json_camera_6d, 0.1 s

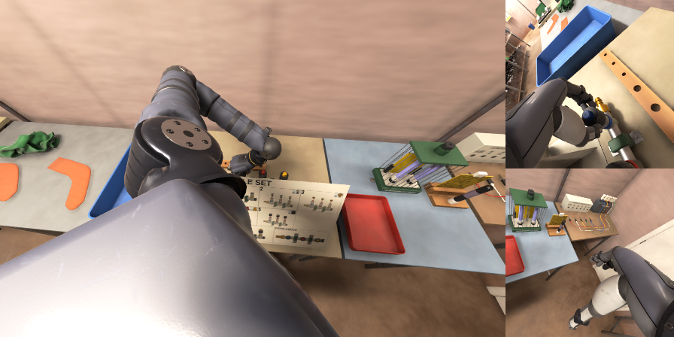R 550 214 98, 0 53 85, 83 -47 29, 96, tips 15 -12 123, 21 106 124, 4 106 125, -13 107 122, -28 104 102. L -46 13 715, 0 53 85, 99 13 -8, 29, tips 16 -25 124, 23 -68 125, 6 -69 125, -10 -42 56, -22 -42 51. Base. Head 57 58. Camera 734, 0 -53 -85
{"right": {"position": [0.550, 0.214, 0.098], "rotation": [-0.552, -0.708, 0.441, 0.834, -0.468, 0.293], "gripper": 0.096, "thumb": [0.015, -0.012, 0.123], "index": [0.021, 0.106, 0.124], "middle": [0.004, 0.106, 0.125], "ring": [-0.013, 0.107, 0.122], "little": [-0.028, 0.104, 0.102]}, "left": {"position": [-0.046, 0.013, 0.715], "rotation": [0.158, -0.839, 0.521, 0.987, 0.134, -0.083], "gripper": 0.029, "thumb": [0.016, -0.025, 0.124], "index": [0.023, -0.068, 0.125], "middle": [0.006, -0.069, 0.125], "ring": [-0.010, -0.042, 0.056], "little": [-0.022, -0.042, 0.051]}, "base": [0.000, 0.000, 0.000], "head": [0.987, 1.013]}

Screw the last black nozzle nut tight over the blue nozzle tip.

{"right": {"position": [0.550, 0.215, 0.098], "rotation": [-0.552, -0.708, 0.441, 0.834, -0.468, 0.292], "gripper": 0.096, "thumb": [0.015, -0.012, 0.123], "index": [0.021, 0.106, 0.124], "middle": [0.004, 0.106, 0.125], "ring": [-0.013, 0.107, 0.122], "little": [-0.028, 0.104, 0.102]}, "left": {"position": [-0.046, 0.016, 0.714], "rotation": [0.196, -0.833, 0.518, 0.981, 0.166, -0.104], "gripper": 0.014, "thumb": [0.013, -0.041, 0.120], "index": [0.023, -0.063, 0.123], "middle": [0.006, -0.060, 0.122], "ring": [-0.010, -0.042, 0.057], "little": [-0.021, -0.042, 0.051]}, "base": [0.000, 0.000, 0.000], "head": [0.986, 1.013]}
